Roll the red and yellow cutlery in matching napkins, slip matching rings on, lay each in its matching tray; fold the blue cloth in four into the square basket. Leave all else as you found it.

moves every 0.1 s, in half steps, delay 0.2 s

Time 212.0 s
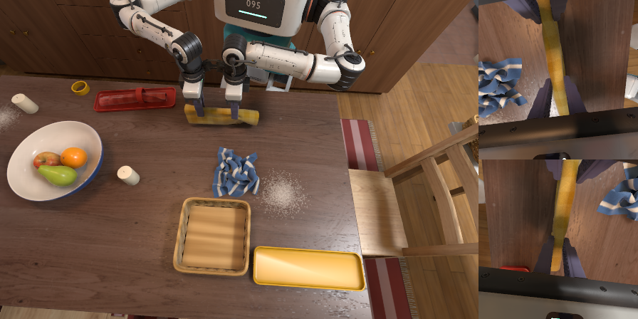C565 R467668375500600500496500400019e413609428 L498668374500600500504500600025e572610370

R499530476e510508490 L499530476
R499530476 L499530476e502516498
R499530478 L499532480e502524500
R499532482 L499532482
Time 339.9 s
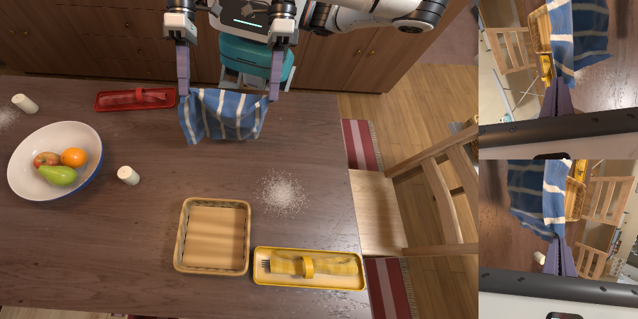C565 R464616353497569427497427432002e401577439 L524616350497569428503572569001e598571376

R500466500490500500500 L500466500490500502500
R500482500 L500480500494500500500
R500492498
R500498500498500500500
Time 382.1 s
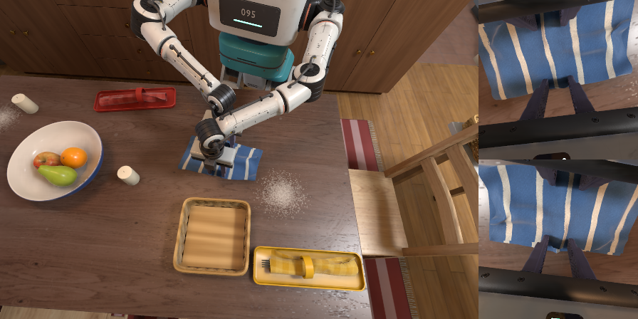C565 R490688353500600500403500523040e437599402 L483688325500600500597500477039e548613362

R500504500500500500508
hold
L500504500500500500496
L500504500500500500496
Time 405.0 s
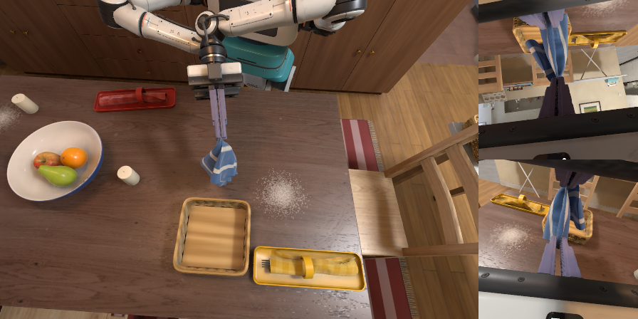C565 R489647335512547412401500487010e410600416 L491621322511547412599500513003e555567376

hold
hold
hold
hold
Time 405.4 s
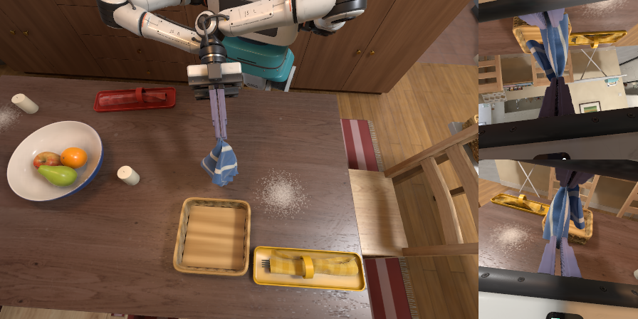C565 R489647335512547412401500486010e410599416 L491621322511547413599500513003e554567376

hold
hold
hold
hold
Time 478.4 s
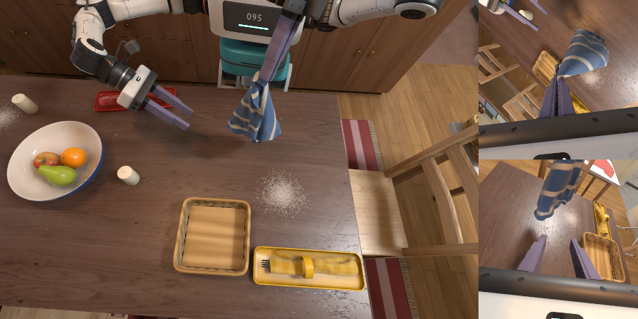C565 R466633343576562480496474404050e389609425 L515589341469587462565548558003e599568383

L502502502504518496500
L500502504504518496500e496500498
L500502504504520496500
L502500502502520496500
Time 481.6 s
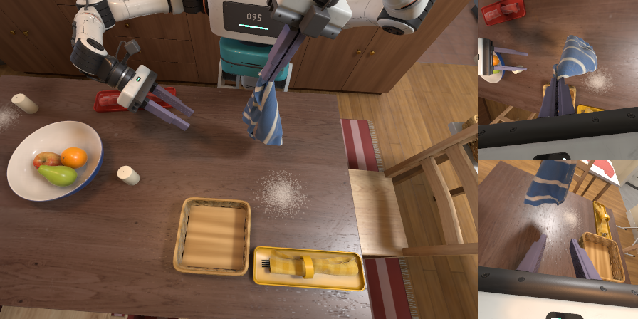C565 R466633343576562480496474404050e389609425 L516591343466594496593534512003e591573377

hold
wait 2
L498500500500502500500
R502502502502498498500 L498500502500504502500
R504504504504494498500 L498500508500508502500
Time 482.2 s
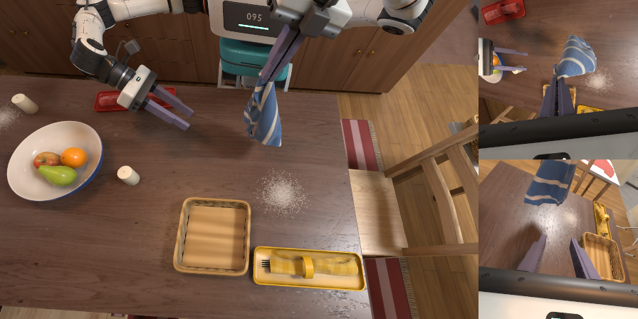C565 R466633343576562480496474404050e389609425 L516591343466594496593534512003e591573377

R506504504504492498500 L498502510502512502500
R508506506504490496500 L498502512502516502500e502502500
R508506506506490494500 L497502514502518502500e504502502
R508506506506490496500 L497502514500518504500
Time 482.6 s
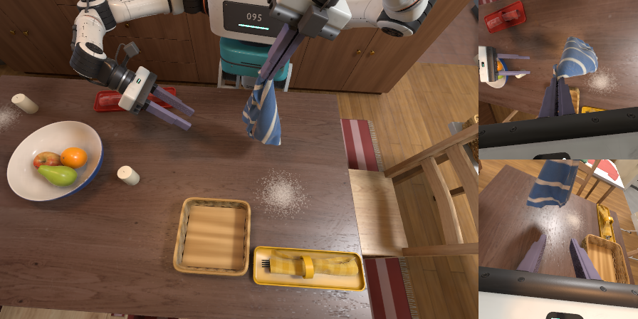C565 R467634344578561485500477403050e390610423 L516591345465593499593535505003e591573376

R508506506504490496500 L498502512502518504500
R508506506504490496500 L498502512502518502500
R508508506506490496500 L495502514502518502500
R508508506506490496500 L497502514502518502500
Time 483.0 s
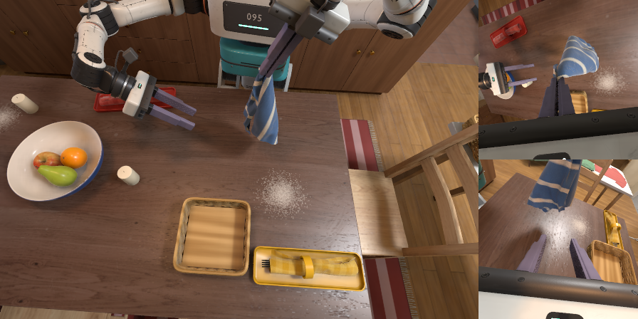C565 R469635345581559494507480402050e392611420 L515592348462593505592538492003e592574376

R508506506506490496500 L497504514502516502500
R508506506506490496500 L495502514502516504500
R508506506506490496500 L497502514500518504500
R508506506506490496500 L497502514500518502500
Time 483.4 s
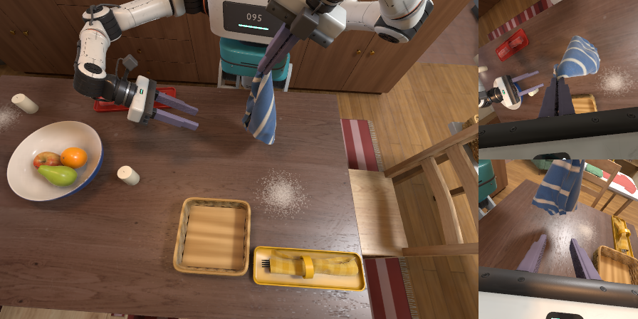C565 R470637347583556503514485402050e394613416 L514592351462592511590540480003e591576375

R506506506504490496500 L497502514502518502500
R506506506504490494500 L497502514502518502500
R508506506506490494500 L500502512502518504500
R508506506506490496500 L498502512502518504500
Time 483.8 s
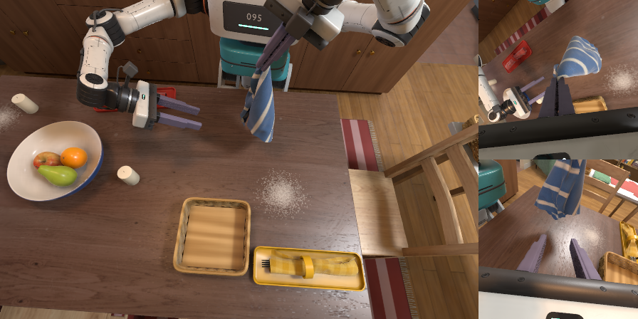C565 R472638348584553512521488403050e397614413 L514593354462591517585542468003e590578374

R508506506506490496500 L498502512502516502500e496500500
R506504506504490496500 L497502514502516502500
R506506506504490496500 L499502514500518502500
R508506506506490496500 L499504514500518502500
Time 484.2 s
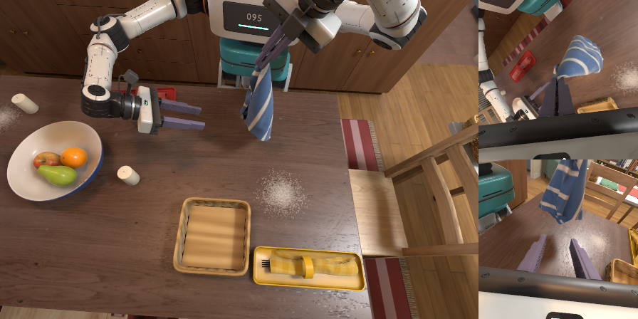C565 R474640350584549521528492404050e401616409 L513593357462590523579544458003e589579373

R508506506506492496500 L497502514502518504500
R506506506506490496500 L497502514502518504500
R506506506506490496500 L497502514502518502500
R508506506504490496500 L498502512502518502500
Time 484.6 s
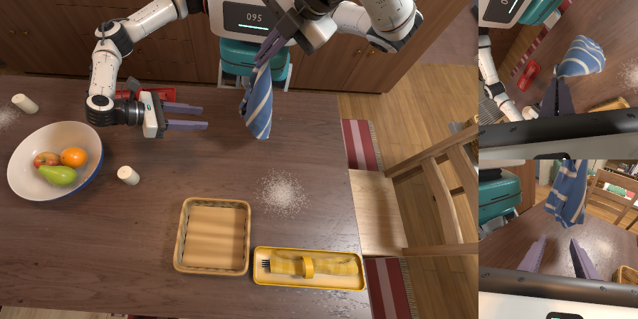C565 R475641351584546529535495406050e404618405 L513594360464589529571546447003e588580372

R506506506504490496500e519498483 L498502512502518504500
R506504506506490496500 L499502514502518502500e494500500
R506504506506490496500 L499502514500516502500e498494502
R506506506504492496500 L498502512500516502500e498496502
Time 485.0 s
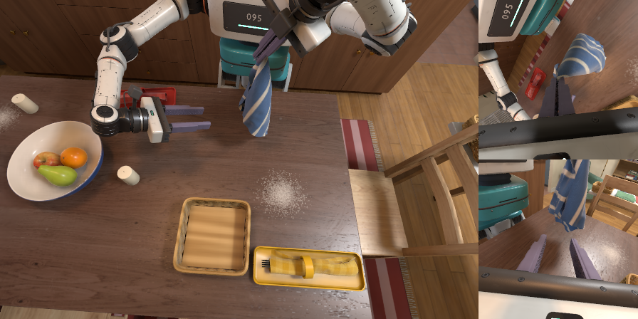C565 R476642352583542537542497409050e408618402 L512594363466587535562549439003e585582371

R506506504504492496500 L500502510502514502500e496496502
R502504502504494498500 L500500508502510502500e498496502
R502502502502496500500 L500500504500506502500e500498502
hold
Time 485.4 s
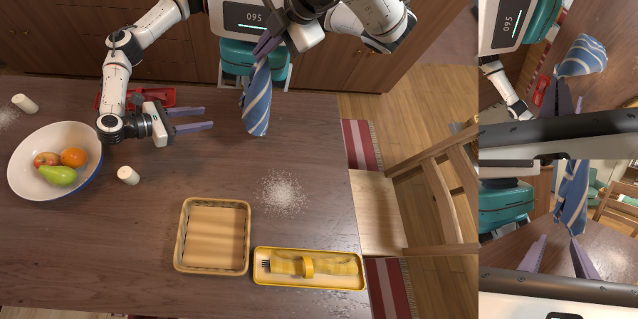C565 R478643353581538544548499412050e413619398 L512595366469587539554550432003e585581371

hold
L500500500
hold
hold
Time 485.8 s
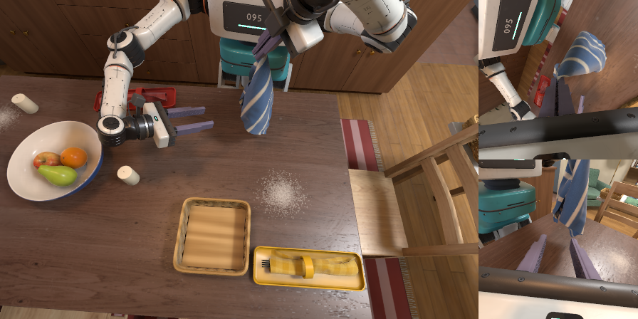C565 R478643354581538546549500413050e414620398 L512595366469587540553550431003e585580371

hold
hold
hold
hold
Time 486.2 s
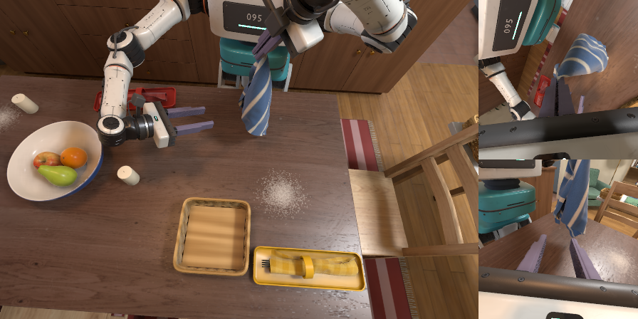C565 R478643354581538545549500413050e414620398 L512595366469587540553550431003e585580371

hold
hold
hold
hold
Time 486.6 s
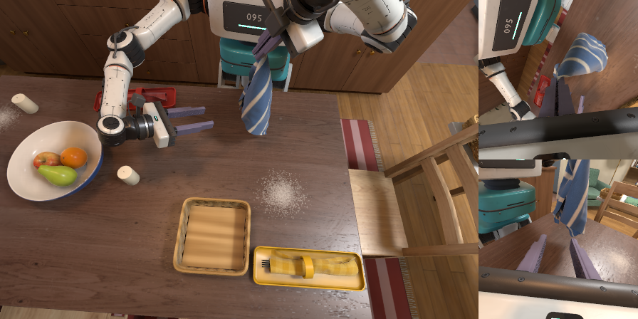C565 R478643354581538545549500413050e414620398 L512595366469587540553550431003e585580371

hold
R506500504
R512502508
R519502517
R529502523500500498497
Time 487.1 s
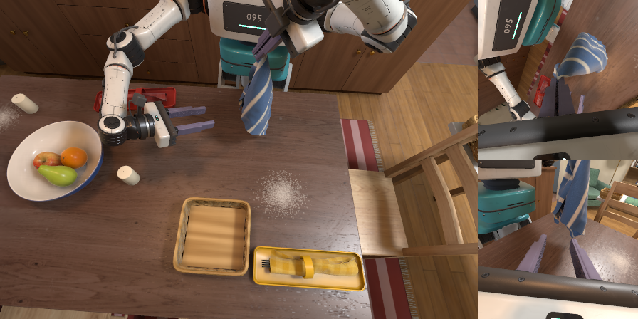C565 R479643354581538545549500413050e414620398 L512595366469587540553550431003e585580371

R535502529
R537502532
R539502532
R539502532e490516510
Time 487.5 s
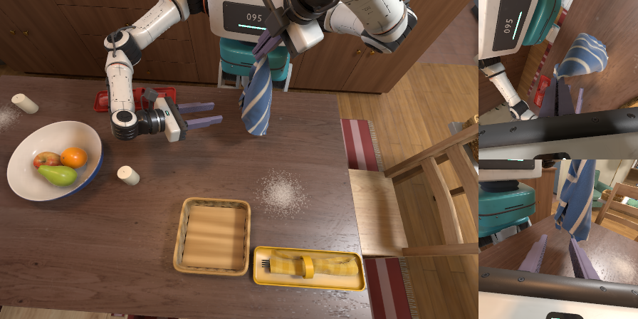C565 R485644360581537545549499413047e410622401 L512595366469587540553550431003e585580371

R535504527e494518508
R529504521e496514506
R523506515500500500497e498510504
R520506513500500500497e502514500
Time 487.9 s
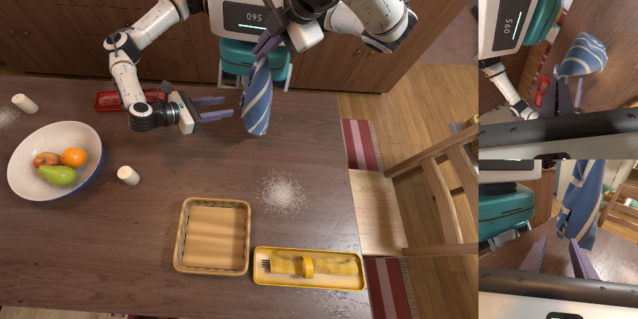C565 R494645366581537546549500413047e407625403 L512595366469587540553550431003e585580371

R518506511502500500497e502520504
R518508509e504516500
R518508509e502512502
R516506511
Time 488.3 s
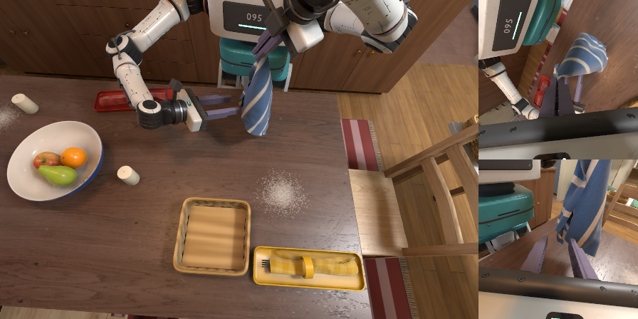C565 R498646369581537546549500413044e407628404 L512595366469587540553550431003e585580371

R516506511
R518508509
R518508509
R516506509
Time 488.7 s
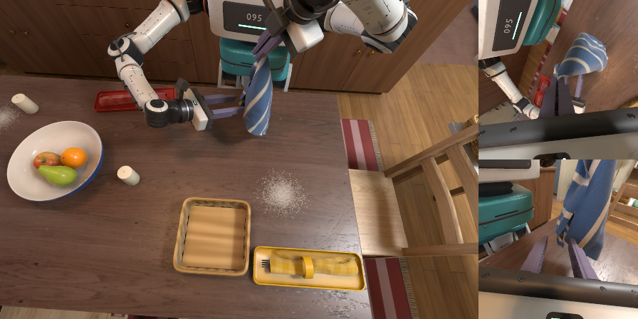C565 R502648371581537546549500413044e408630404 L512595366469587540553550431003e585580371

R516506509
R514506509
R510504506
R506502502
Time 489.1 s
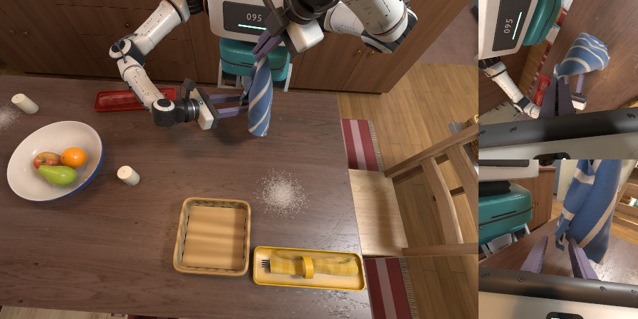C565 R505649373581537546549500413044e408631404 L512595366469587540553550431003e585580371

hold
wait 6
R498500498500500500494
R498498498500500500486
R498498496
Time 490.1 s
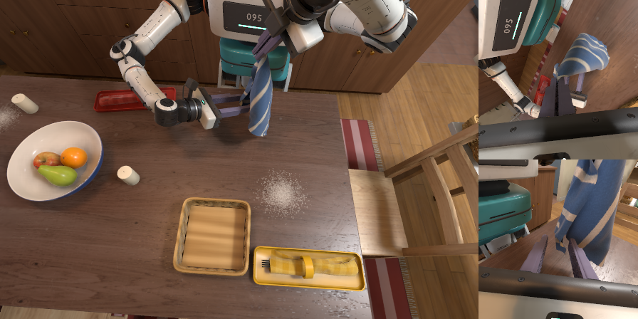C565 R506649374581537546549500413044e409632404 L512595366469587540553550431003e585580371

R498498496500500500488
R498498496
R498498496500500500490
R500498496500500500490
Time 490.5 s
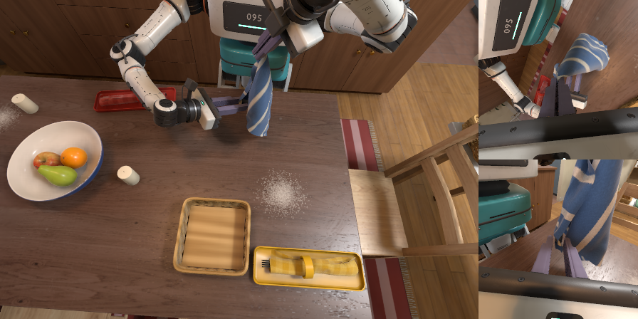C565 R506649373581537546549500413022e409631404 L512595366469587540553550431003e585580371

hold
hold
R500500500498500500494
R500500500498500500494
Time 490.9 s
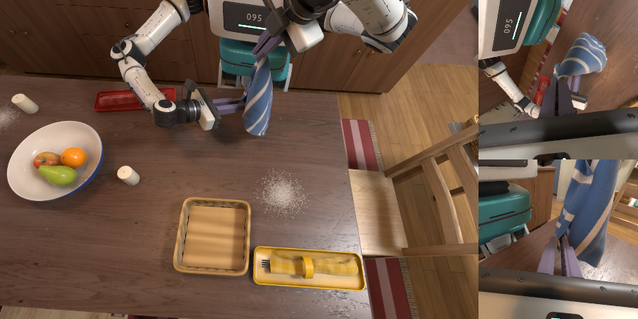C565 R506649372581537546549500413012e409631403 L512595366469587540553550431003e585580371

R500500500500500500495
hold
hold
hold
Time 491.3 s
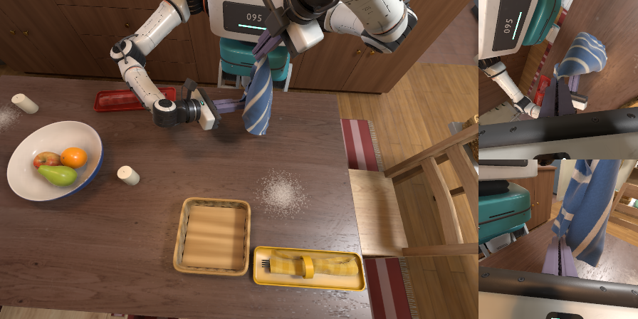C565 R506649372581537546549500413002e409631403 L512595366469587540553550431003e585580371

hold
hold
hold
hold
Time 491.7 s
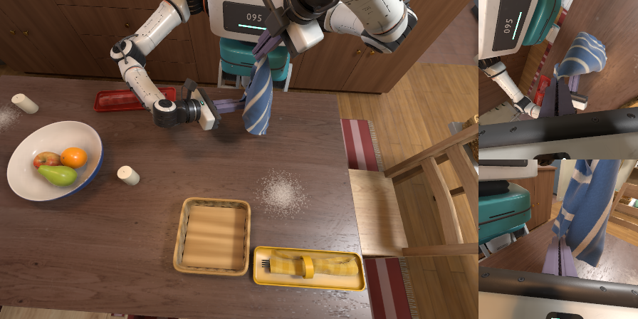C565 R506649372581537546549500413002e409631403 L512595366469587540553550431003e585580371

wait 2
R498500498 L500500500500498500500
R496498498500502502500 L500500498500494500500
R492496496498504504500 L502502496500488500500
R488496494498504506500 L502502494500482500500
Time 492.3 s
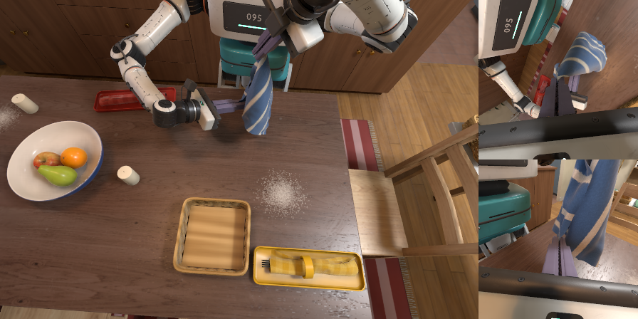C565 R506649372581537546549500413002e409631403 L512595366469587539554550432003e585580371

R486494491498504506500 L502502492500478500500
R484494491498506506500 L504502492500476500500
R484494491496506506500 L504502492500474500500
R484494491496506506500e488478506 L502502492500474500500
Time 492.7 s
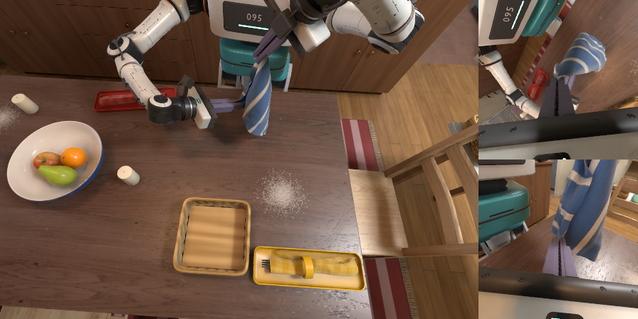C565 R503648370581542542546500411002e408629404 L513595364464587534563550440003e589581372

R486494491498504508500e490478506 L502502492500476500500
R484494491498506508500 L504502492500476500500
R484494491498506506500 L504502490500474500500e530496511
R484494491498506506500 L504502490500474500500e527494513
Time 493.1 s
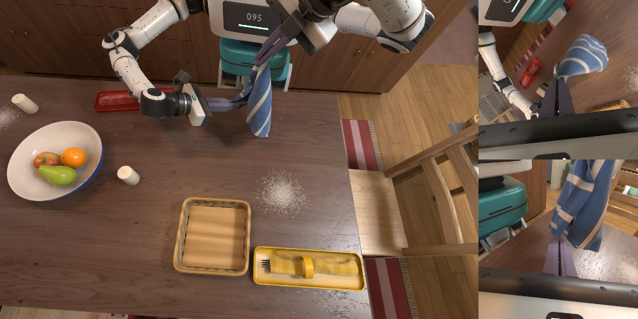C565 R500646369580547537542501409002e405625406 L513596363458587526573550454003e595581373

R484494491496504506500 L504502492500476500500
R484494491496504506500 L504504492500476500500
R486494491498506508500 L504502490500476500500
R486494491498506508500 L504502490500476500500
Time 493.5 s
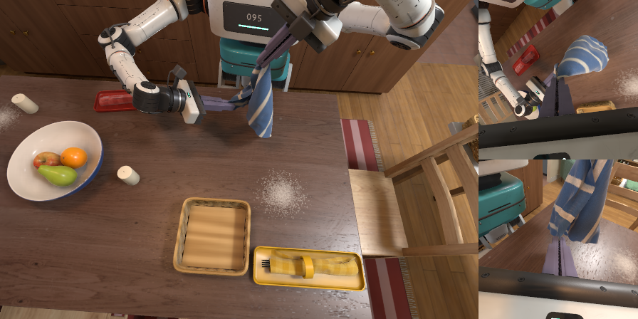C565 R496645367579551533538500408002e403623407 L514596361453587518581550469003e601581375

R484492491496506506500 L504504492500476500500
R484492491496506508500 L504504490500474500500
R484492489494506510500 L504504490500474500500e521494513
R484490487492508510500 L504504488500476502500e521494513
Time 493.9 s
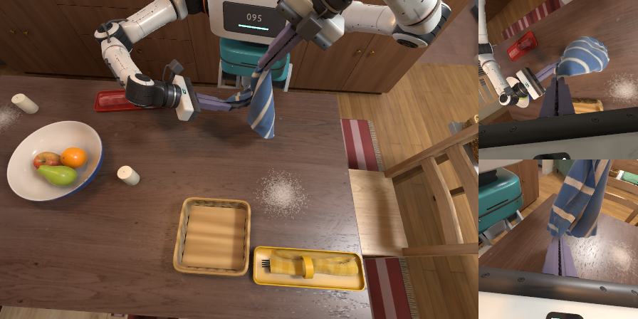C565 R493643365578557528534500406002e401620408 L515597359451587508585550485003e605581377

R485490485492508510500 L502504488500476502500
R485488485490508510500 L502506488500476502500
R487488485490508510500 L505506486500476502500
R487488485490506510500 L505506486500476502500
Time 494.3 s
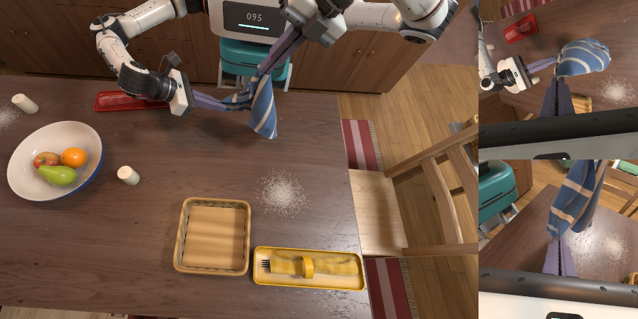C565 R489641362574564520529496404002e400616410 L516598356449586499586551502003e610580380

R485488485492506512500 L504506488498474500500
R484488487490508512500 L502506488498474500500
R484488487490508512500 L504506488500476502500
R485488485490508510500 L505506486500476502500e510492512
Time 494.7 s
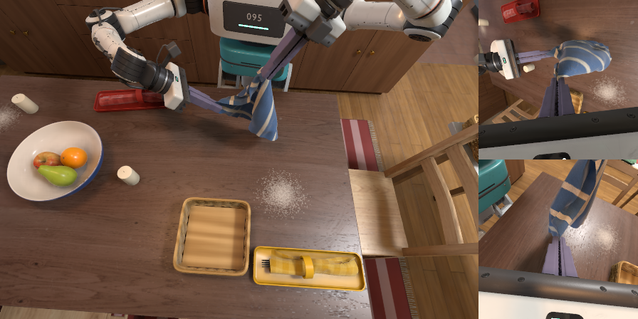C565 R486638358569571511524491403002e399612411 L517600353450586488584552518003e613580381

R485488485490508510500 L505506486500476502500
R483486485490508510500 L504506488500476502500
R485488485490508512500e498476506 L506506488500474500500
R485488485492506512500e498472508 L507506486500474500500
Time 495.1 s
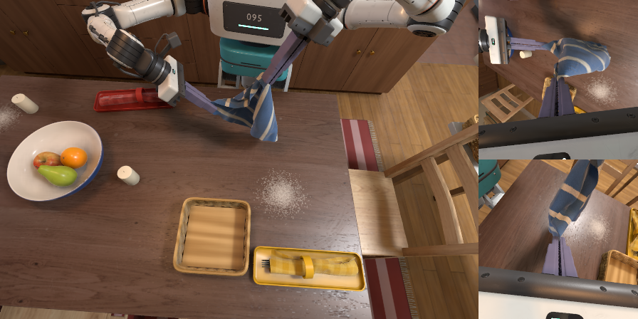C565 R482636355564577500519485403002e398609413 L518601350451585479578553534003e615578384

R485486485490506510500e500480504 L504506488498476502500
R485486485490508510500 L504506488498476502500
R483486485490510512500 L506506488500476502500
R483486485490508512500 L505508486500476500500
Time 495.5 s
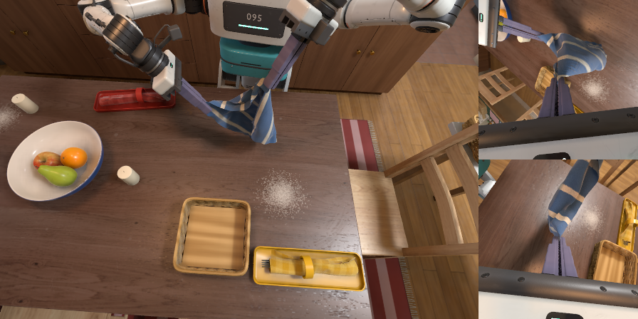C565 R479633352557582491516479404002e397604414 L519602347456584469569554548003e615577385

R485486483490508512500 L505508484500474500500
R485484483488510512500 L503508484498474500500
R487482481488512512500 L503510484498476502500
R485482481488512512500 L503512484498476502500e492486504
